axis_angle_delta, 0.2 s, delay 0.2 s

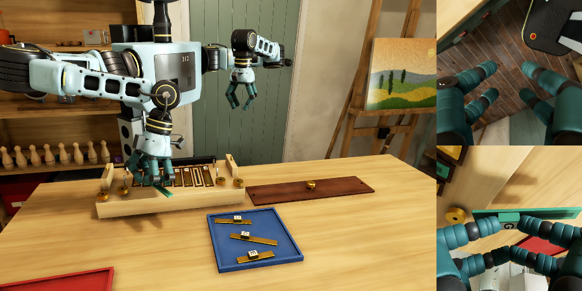R 390 -369 98, -3 -36 -93, 100 -6 0, 13, tips 19 -14 107, 19 14 108, -19 5 107, -19 -4 107. L 331 110 191, 0 0 -100, -96 -27 0, 26, tips 19 21 131, 19 -21 131, -19 -21 131, -19 20 131. Base. Camera 863 -678 442, -58 71 -40, 78 63 1

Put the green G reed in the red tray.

right position: 2.0 -11.8 -1.1; rotation: -0.04 -0.01 1.00 25.1; gripper: 0.0; thumb: 0.0 1.5 -1.2; index: 0.0 -2.3 -2.4; middle: 0.0 -2.0 -2.3; ring: 0.0 2.0 -2.2
left position: 0.0 0.0 0.0; rotation: 0.92 -0.39 -0.02 0.1; gripper: 2.6; thumb: 0.0 0.1 0.0; index: 0.0 0.0 0.0; middle: 0.0 0.0 0.0; ring: 0.0 0.0 0.0
base: 0.0 0.0 0.0
